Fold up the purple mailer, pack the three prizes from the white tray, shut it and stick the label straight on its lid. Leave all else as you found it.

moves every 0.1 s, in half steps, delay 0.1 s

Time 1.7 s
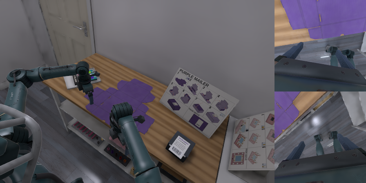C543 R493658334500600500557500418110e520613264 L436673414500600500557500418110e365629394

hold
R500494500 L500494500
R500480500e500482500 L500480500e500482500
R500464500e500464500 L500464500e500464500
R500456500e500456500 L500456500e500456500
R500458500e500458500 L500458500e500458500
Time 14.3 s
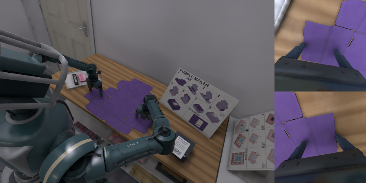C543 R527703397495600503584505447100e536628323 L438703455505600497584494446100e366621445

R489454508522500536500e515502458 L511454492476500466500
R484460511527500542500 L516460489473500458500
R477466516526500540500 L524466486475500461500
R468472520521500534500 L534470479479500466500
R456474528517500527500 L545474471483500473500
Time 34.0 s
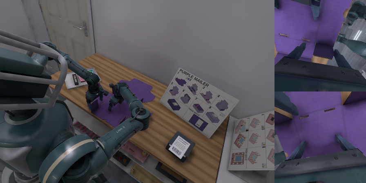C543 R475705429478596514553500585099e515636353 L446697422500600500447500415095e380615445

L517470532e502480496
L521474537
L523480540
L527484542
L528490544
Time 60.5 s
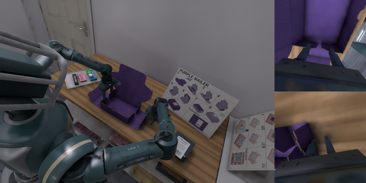C543 R536703396485598509584518449030e537629319 L464689437502600501444502417061e392611442

L497530502493500505496
L497532502
L498530504
hold
L498532504
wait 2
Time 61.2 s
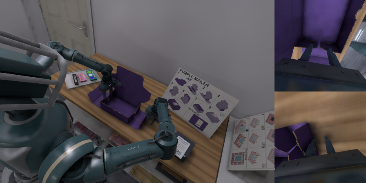C543 R536703396485598509584518449030e537629319 L464689436500600499443499418049e393612442

R496488508
R490472510e498480501
R485464513e498474501
R481464515
R477464519
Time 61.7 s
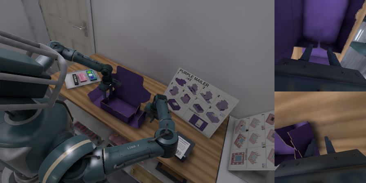C543 R534696398486599509584517449030e537625320 L464689436500600499443499418049e393612442

R473466521
R470472523
R468478525
R465482527
R465486527
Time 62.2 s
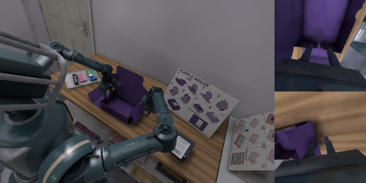C543 R526688402485598509584517449030e535622323 L464689436500600499443499418049e393612442

R468494525
R470498523500500500520e490492521
R467494526e489490522
R462490529e485486528
R462492529e485492528
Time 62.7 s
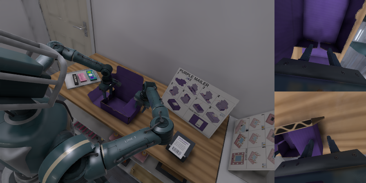C543 R517685408486598509584517449049e533619328 L464689436500600499443499418049e393612442

R465502527498500497500e483494529
R477524519494500492500
R488542511494500487490
R503552505498500480500
R513548501508500473500
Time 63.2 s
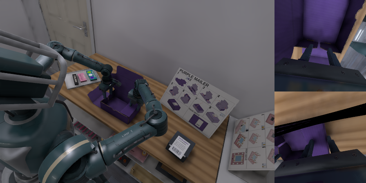C543 R510689413493600507585509448041e528619336 L464689436500600499443499418049e393612442

R517540503520502466500
R518530505529502461486
R516524506533498460500
R516518506533496460500e499484496
R519518503531496461500e498494501
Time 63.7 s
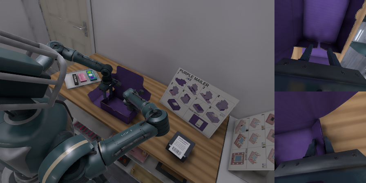C543 R513696413526592530586493449027e529616335 L464689436500600499443500418049e393612442

R519520503528496463503e497508507
R518522502514498471500
R514524500498500480500
R513526498491502484500
R512526499492502489500
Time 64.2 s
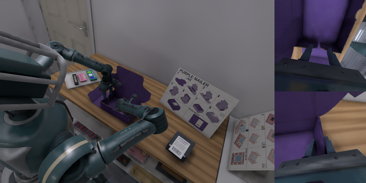C543 R514699414546576545584479450031e527617337 L464689436500600499444500417049e393612442

R509522499
R509522499494502499503
R507520500
hold
hold
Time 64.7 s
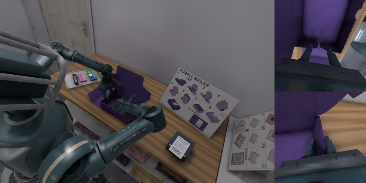C543 R515700413548576543583475450034e526617339 L464689436500600499444500417049e393612442

hold
L479500488495498503500
L461472476495488503481
L447468493494458502500
L438476524492430499500e426484506
L434492541490416497500e417492504
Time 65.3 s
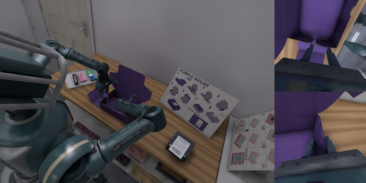C543 R515700413548577542583475450034e526617339 L457685434499600497456497410040e385610443

L436498548490412497500e418500501
L437498546490410500500e420504497
L437498546490412500500e422506493
L437500549492412499500e422508489
L440500550492412499500e425512487
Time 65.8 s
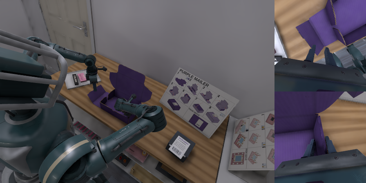C543 R515700413548577542583475450034e526617339 L439683446507599490535488407030e363610443

L449510553492420499500e443516489
L464526557492434499500e465516492
L492550552496460501500e501524504
L515570543498484501500e528536515
L518582526
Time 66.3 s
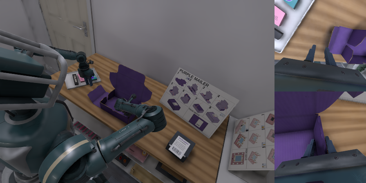C543 R515700413548577542583475451034e526617339 L427688460515598491584482448030e351614441

L510578508
L506548501
L503516500
hold
hold
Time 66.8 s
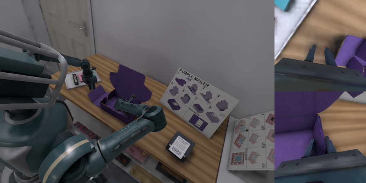C543 R515700413548577542583475450034e526617339 L429703463515598491584483449030e357621444

L506506498
L511510495
L520508491
L529504485
L535500480
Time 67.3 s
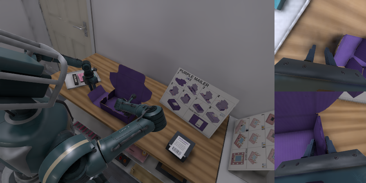C543 R515700413548577542583475450034e526617339 L432704461515598491584483449030e358621444

L538498478
L535500480
L530500484e524494503
L521500488e518494502
L513498494e510494500
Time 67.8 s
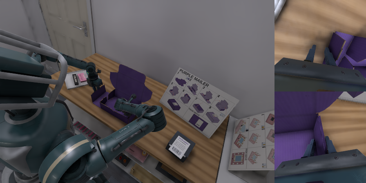C543 R515700413548577542583475450034e526617340 L441703456515598491584483449030e365620445

L511488495e504492499
L513472494e502488499
L518464490e503480498
L522462490e509484499
L527464486e513482498
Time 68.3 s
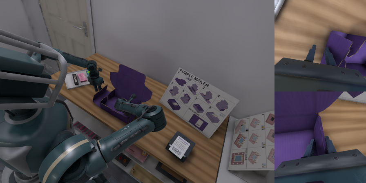C543 R515701413548577542583475450034e526617340 L444697454515599491584483449030e367617445

L530466484e516484499
L533470481e519486499
L535474480
L537480479
L538486478
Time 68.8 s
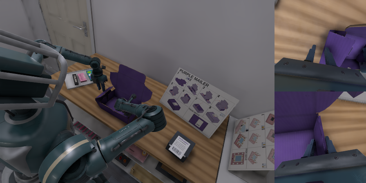C543 R515701413548577542583475450034e526617340 L452688449515598491584483449030e372613445

L535492480
L532496483500500500520
L535494480
L542488476
L544492476501500502500e543486492
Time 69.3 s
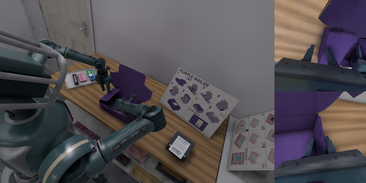C543 R515701413548577542583475450034e526617340 L461685444515598491584483449045e380612444

L539502480502500503500
L527522486505500507500
L514540495508500511490
L502548503519500509500
L495546511531500505500
